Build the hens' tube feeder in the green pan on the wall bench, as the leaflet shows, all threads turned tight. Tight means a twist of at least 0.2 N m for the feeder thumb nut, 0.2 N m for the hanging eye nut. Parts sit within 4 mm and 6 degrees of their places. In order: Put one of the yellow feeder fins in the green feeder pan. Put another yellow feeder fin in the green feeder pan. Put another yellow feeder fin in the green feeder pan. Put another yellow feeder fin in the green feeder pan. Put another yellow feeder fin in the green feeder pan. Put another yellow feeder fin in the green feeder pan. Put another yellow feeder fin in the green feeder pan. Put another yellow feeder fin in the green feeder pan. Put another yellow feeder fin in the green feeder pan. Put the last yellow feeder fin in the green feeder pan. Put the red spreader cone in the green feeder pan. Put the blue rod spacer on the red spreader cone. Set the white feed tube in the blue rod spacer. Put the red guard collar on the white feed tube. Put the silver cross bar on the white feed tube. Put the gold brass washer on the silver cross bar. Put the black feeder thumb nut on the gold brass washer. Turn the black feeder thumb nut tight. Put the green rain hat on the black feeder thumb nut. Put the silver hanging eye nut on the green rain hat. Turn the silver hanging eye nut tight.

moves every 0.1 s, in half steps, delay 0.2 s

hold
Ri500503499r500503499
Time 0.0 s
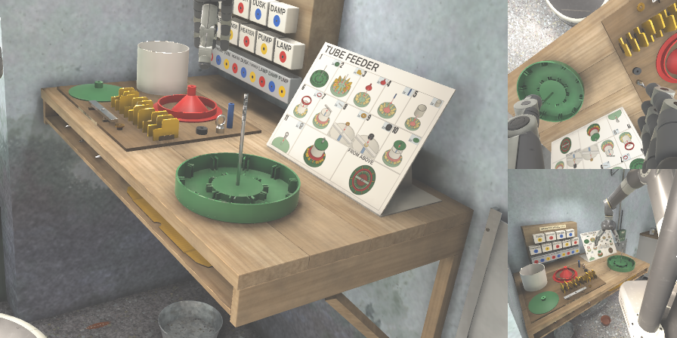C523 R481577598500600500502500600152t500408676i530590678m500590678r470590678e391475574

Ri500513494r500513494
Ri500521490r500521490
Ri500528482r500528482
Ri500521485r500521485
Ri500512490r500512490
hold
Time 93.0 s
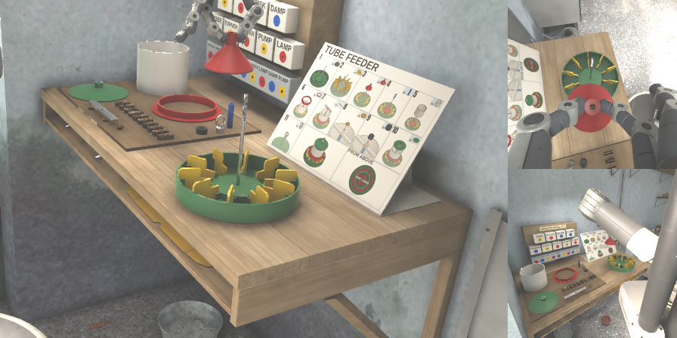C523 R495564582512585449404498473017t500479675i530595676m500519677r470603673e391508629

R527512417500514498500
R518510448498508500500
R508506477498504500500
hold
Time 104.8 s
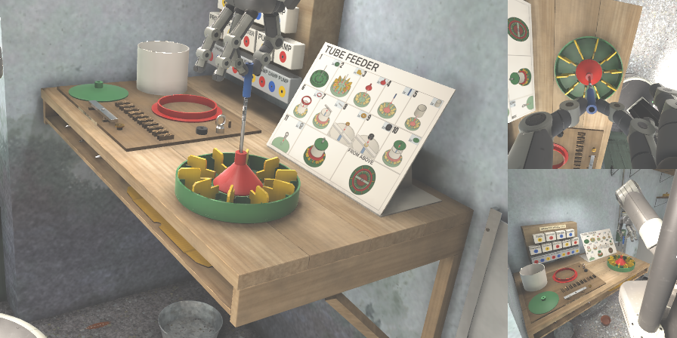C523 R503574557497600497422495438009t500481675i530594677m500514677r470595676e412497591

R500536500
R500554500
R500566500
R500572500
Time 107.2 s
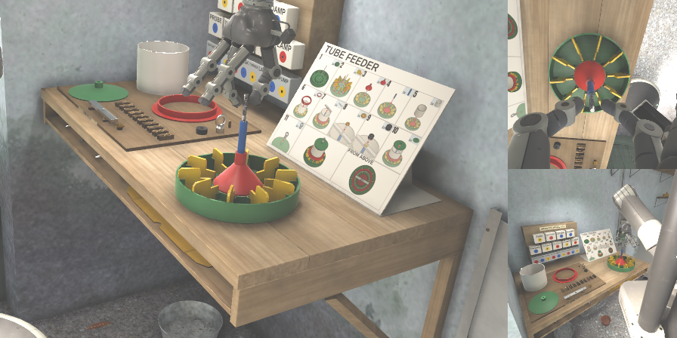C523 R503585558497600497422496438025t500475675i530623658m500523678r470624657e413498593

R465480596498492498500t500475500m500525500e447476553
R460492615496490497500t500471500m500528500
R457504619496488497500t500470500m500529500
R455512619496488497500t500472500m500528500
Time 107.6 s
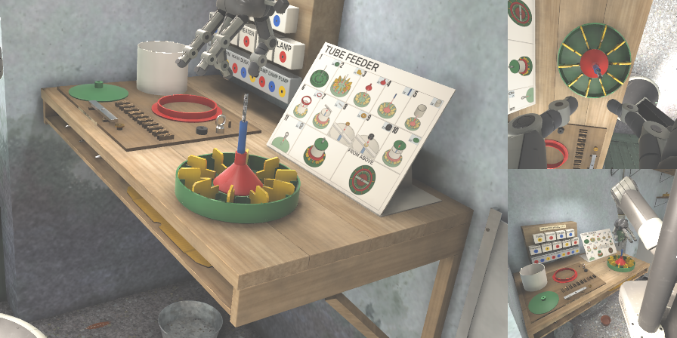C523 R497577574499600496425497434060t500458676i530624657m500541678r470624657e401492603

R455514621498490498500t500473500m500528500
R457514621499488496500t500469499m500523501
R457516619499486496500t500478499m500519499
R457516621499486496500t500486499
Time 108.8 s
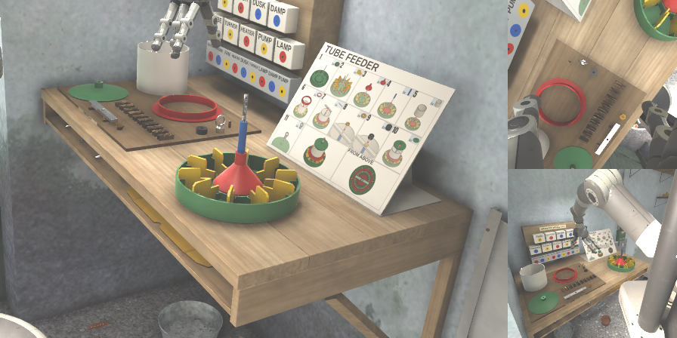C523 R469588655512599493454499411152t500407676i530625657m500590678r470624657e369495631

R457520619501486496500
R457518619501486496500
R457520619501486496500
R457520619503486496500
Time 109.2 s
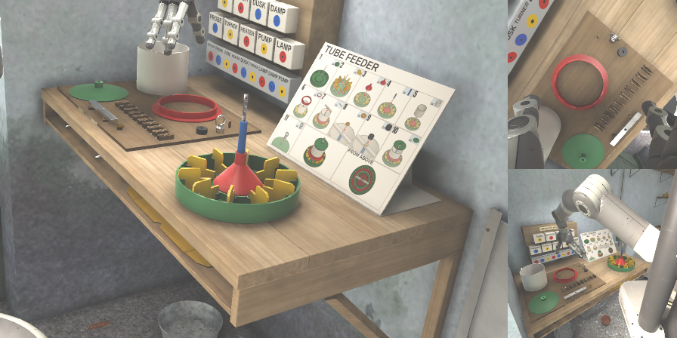C523 R459593682515599494464499407152t500407676i530625657m500590678r470624657e365504639

R457520619503486496500
R459520619503486496500
R463520610503488496500
R468518592503490496500
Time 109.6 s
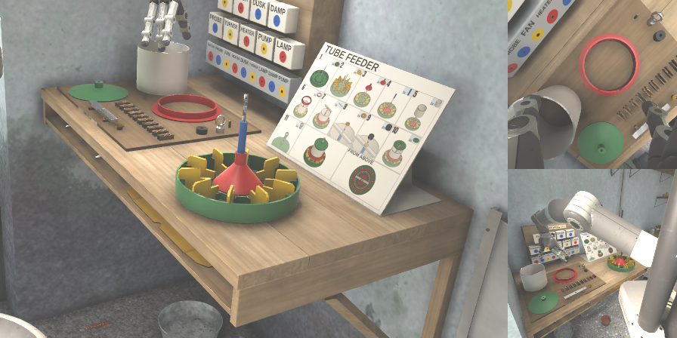C523 R449597709518598495474500403152t500407676i530625657m500590678r470624657e365517647

R474514579502490498500
R480510564502492498500
R486510549502494498500
R492506527
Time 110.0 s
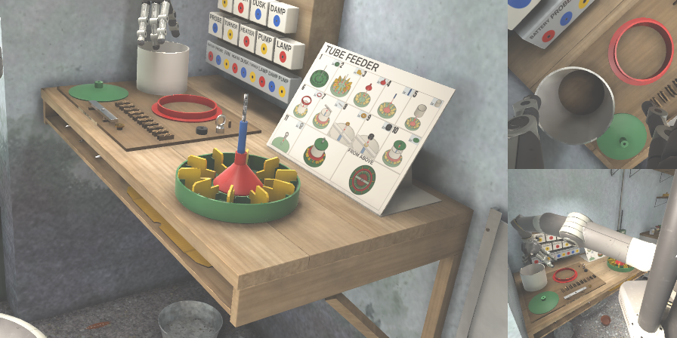C523 R442601729520598497482501402152t500407676i530625657m500590678r470624657e371532651

R498502510
hold
R502498498
hold
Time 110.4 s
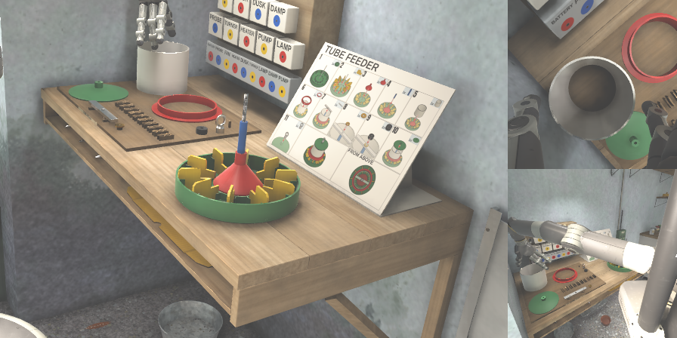C523 R440602734521598498484501401152t500407676i530625657m500590678r470624657e375538651

hold
Rt500497499i500500501m500503499
Rt500489493i500498502m500512494r500499500
Rt500479486i500496503m500521488
Rt500477482i500497501m500520487r500496501
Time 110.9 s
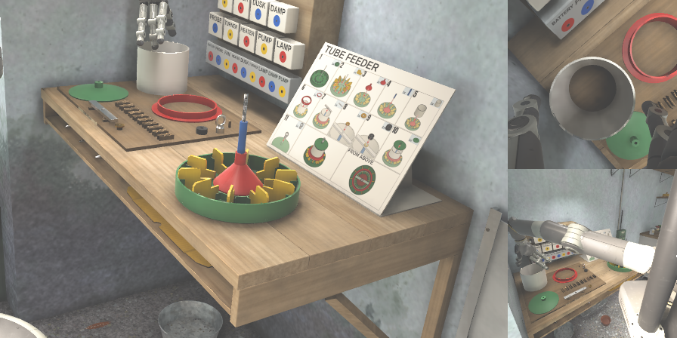C523 R440602734521598498484502401152t500405675i530625657m500592678r470624657e375537651

Rt500480484i500497501m500519487r500497501
Ri500498500m500511491r500497501
Rt500495495
hold
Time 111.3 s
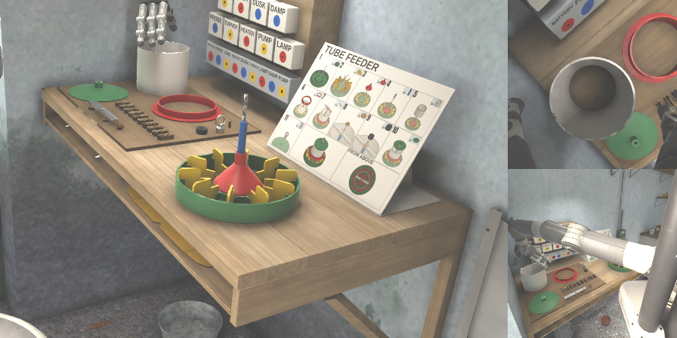C523 R440602734521598498484502401152t500383659i530620659m500614664r470620659e375537651

R500500500t500505504i500497502m500498501r500497502
R500516500t500512510i500488507m500489507r500488507
R500536498t500512510i500487509m500487509r500487509
R500542500t500511509i500488508m500488508r500488508
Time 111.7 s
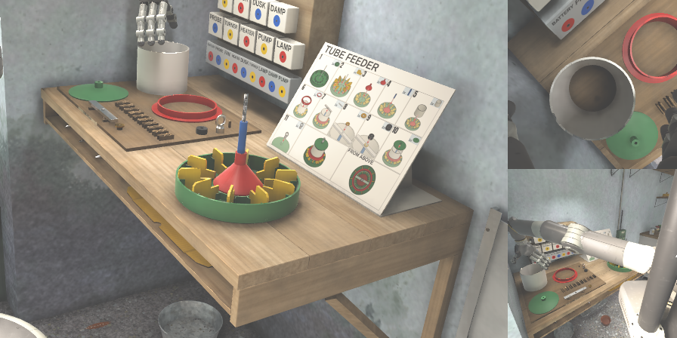C523 R440603734521598498484502401152t500382657i530617661m500617661r470617661e375538651

R500536500t500511508i500491506m500491506r500492506
R500522500t500511508i500487509m500487509r500487509
R498508500t500511507i500488508m500488508r500488508
Rt500511507i500488507m500488507r500487507
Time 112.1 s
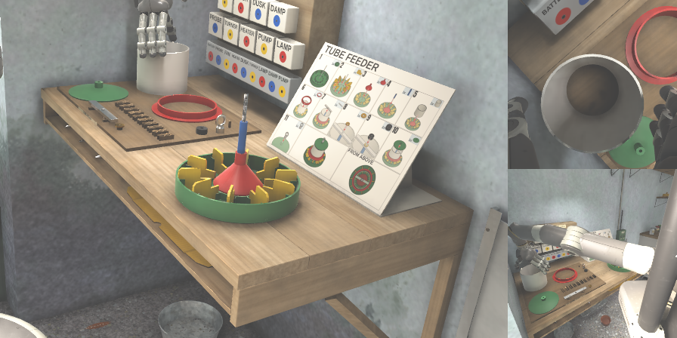C523 R440611734521598498484501401152t500395668i530603670m500603670r470604670e373540652

R500500500t500512505i500486504m500485504r500485504
Rt500510503i500486502m500486502r500486502
Rt500509501i500488500m500491500r500488500
Rt500495498i500496500m500504500r500496500
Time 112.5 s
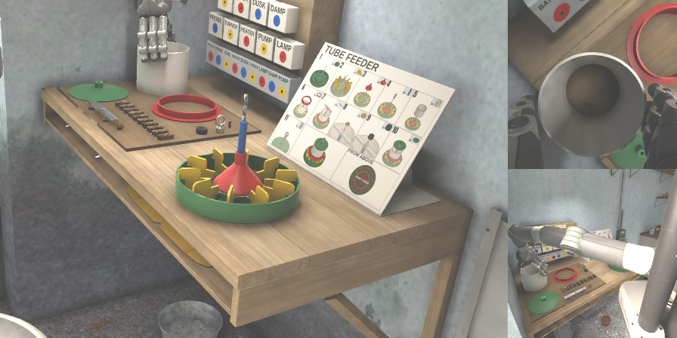C523 R440612734521598498484502401152t500408675i530587678m500587678r470587678e373540652

Rt500492497i500501500m500499501r500501500
Rt500499501i500500501m500494502r500499501
Rt500512506i500490502m500485502r500490502
R500498500t500518507i500488501m500485501r500487501
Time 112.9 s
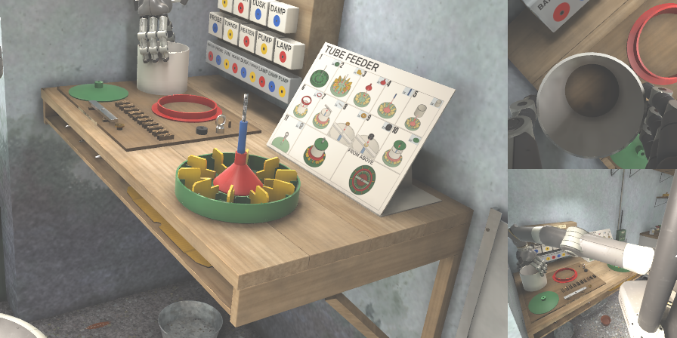C523 R440612734521598498484502401152t500404674i530581678m500587678r470581678e373540652

R500486500
R501472496t500516506m500488502r500492501
R506446477t500515506
R511426453500502500500r500491502
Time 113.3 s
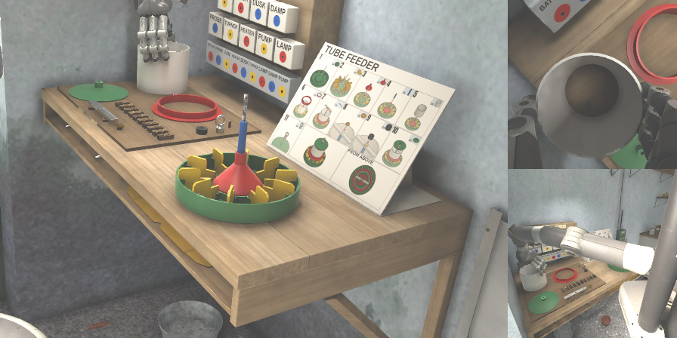C523 R441610734521598498484502401152t500406675i530576678m500582677r470577678e373538651

R521426430
R526444413500504500500e457414479
R529454401
R533456390498506500500
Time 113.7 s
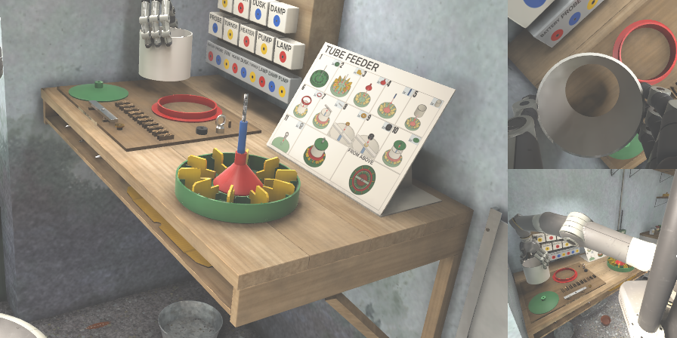C523 R444596722521598499483502402152t500406675i530576678m500582677r470578678e364519648

R539456380498508500500
R539458377498508500500
R539456379498510500500
R539452380498512500500
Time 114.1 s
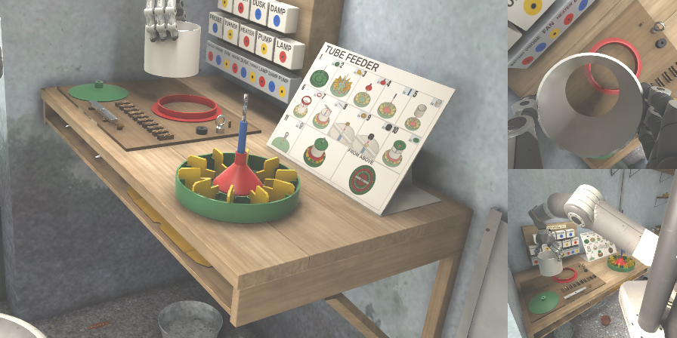C523 R452587698521598498478503402152t500406675i530576678m500582677r470578678e360501638

R541450381498514500500
R542448383498514502500t500514506m500487503
R542446385498514502500
R540448385498516500500
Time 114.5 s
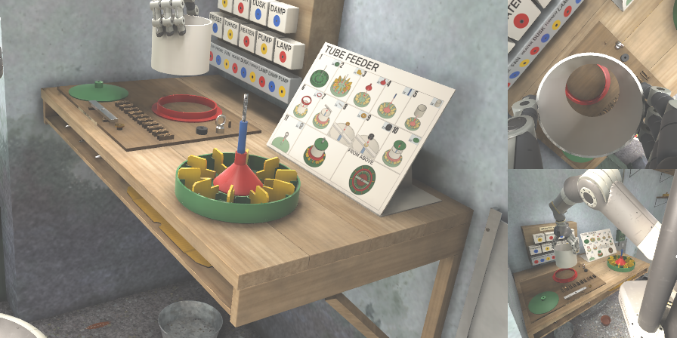C523 R461577671521598496470503405152t500406675i530576678m500582677r470578678e360490628

R540448383498516500500
R540448383498516500500
R542450383498516500500
R543454381500516500500e525486469
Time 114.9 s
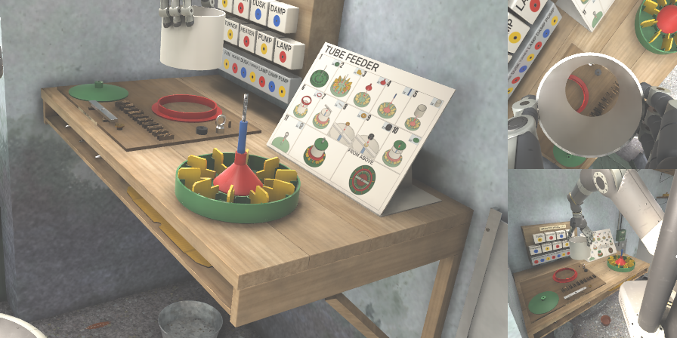C523 R470565645520598493459502409152t500405675i530576678m500581678r470577678e364482618

R543460381500514500500e529490472
R545466379498514500500e535490471
R545470379498514500500
R545478379500512500500
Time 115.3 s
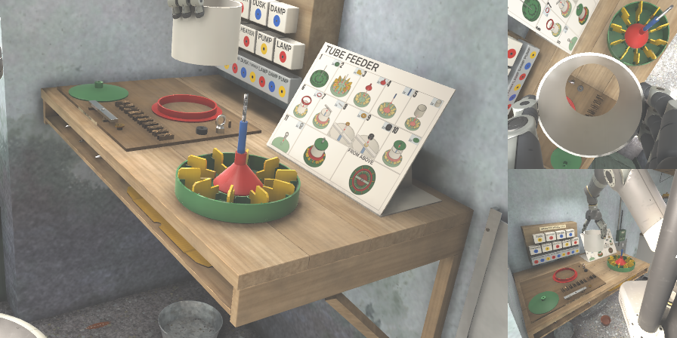C523 R479556618519598491449502414152t500405675i530576678m500581678r470577678e370479611

R547486378500512500500t500514506
R549494376500510500500
R547502376498510500500
R547506378498510498500
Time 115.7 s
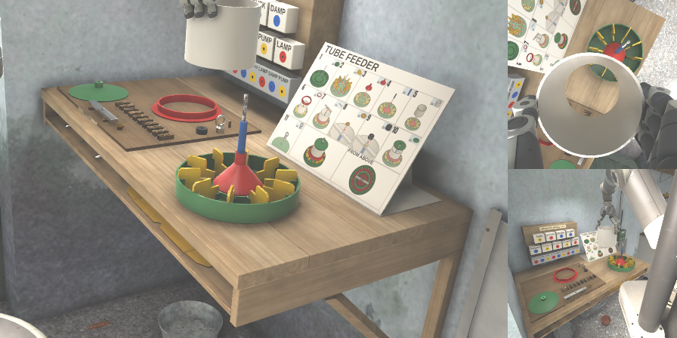C523 R490552591517598490441502420152t500405675i530576678m500581678r470577678e381479603

R544508387500508498500
R537506406500506498500
R524510435498504498500t500514505r500492502
R511518469
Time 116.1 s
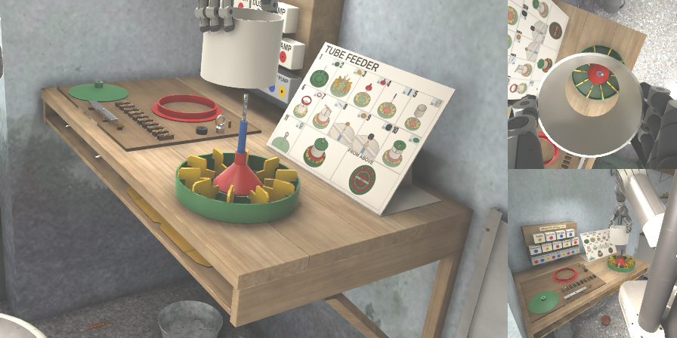C523 R500553564517598488435502424152t500404675i530576678m500581678r470577678e394483596

R503538492
R502566500
R502586502
R500594502
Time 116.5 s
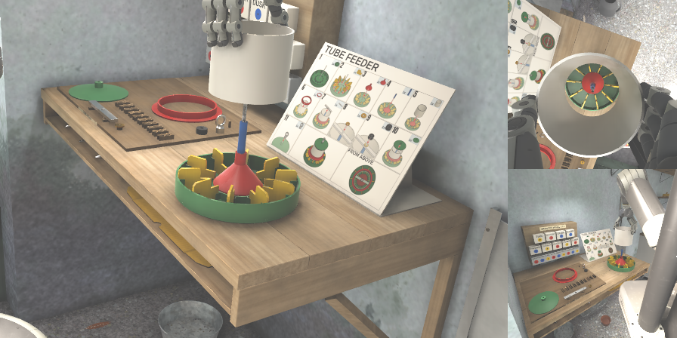C523 R503560558517598488435502424152t500405675i530576678m500581678r470577679e397485596

R498596500500500500500
R498596500
R500588500e522530517
R498566500
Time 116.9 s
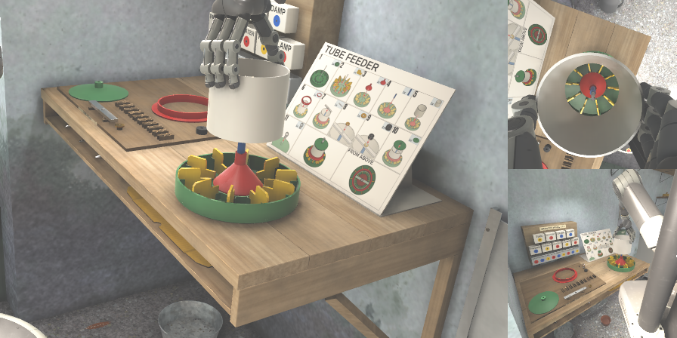C523 R503582558517598488435502424152t500405674i530576678m500581678r470577679e402491599

R498540502t500512505m500487503r500492501
R498514500
hold
R500498500
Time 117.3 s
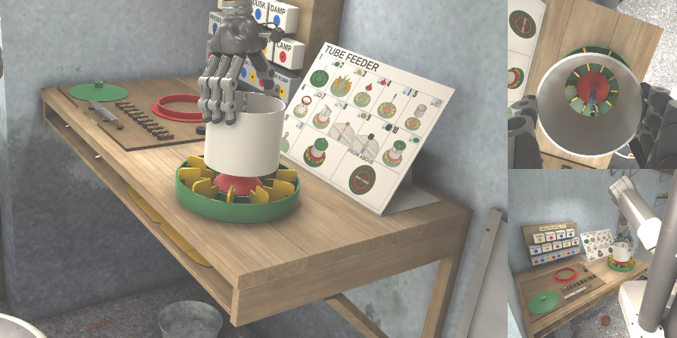C523 R503595558517598488435502424152t500405674i530576678m500581678r470577679e405495601

hold
hold
R497508495502500500500
R495520493
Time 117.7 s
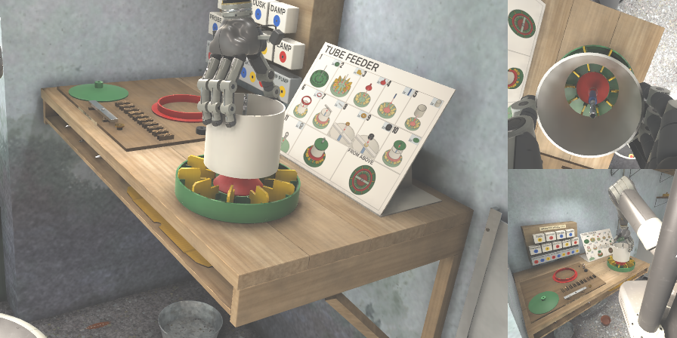C523 R503595558517598488435502424152t500404674i530575678m500581678r470576678e405495601

R497524493502500498500
R498524498
R498522500
R500522502t500509504i500495501m500490502r500495501
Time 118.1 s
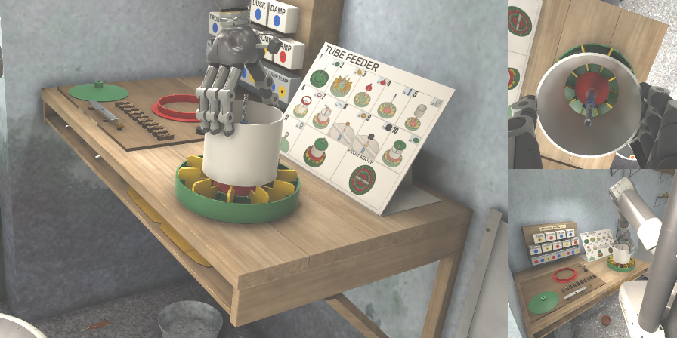C523 R502601557517598489435503424152t500404674i530575678m500581678r470576678e406495600

R500512500t500503502i500498501m500497501r500498501
R500504500t500499500i500501500m500501500r500501500
Rt500498499i500503500m500502500r500502500
Rt500498499i500504500m500504500r500503500
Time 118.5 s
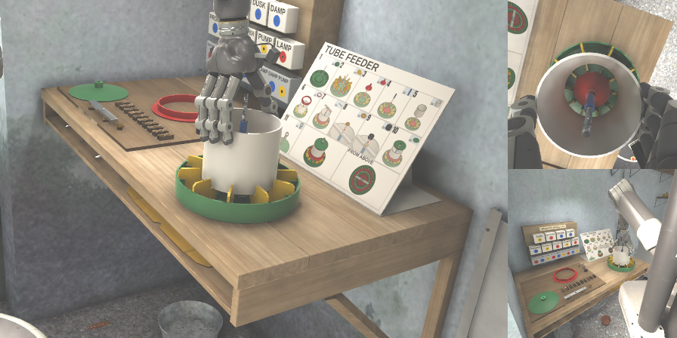C523 R502604557517598489435503424152t500402674i530576679m500581678r470577679e407497601

Rt500497498i500505500m500504500r500505500
Rt500488492i500516497m500515496r500516497
Rt500491494i500517496r500517496
R500488500t500496497i500515495r500514495
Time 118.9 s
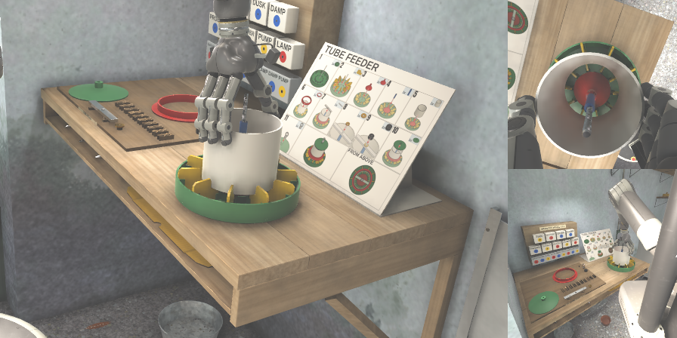C523 R502604557517598489435503424152t500399671i530583678m500588677r470584678e407497601

R500466500t500503502i500508497m500504498r500507497
R494452511496500497500t500506503
R487450530489498490500t500505503
R479462555484498485500t500499499i500504497m500504497r500505497
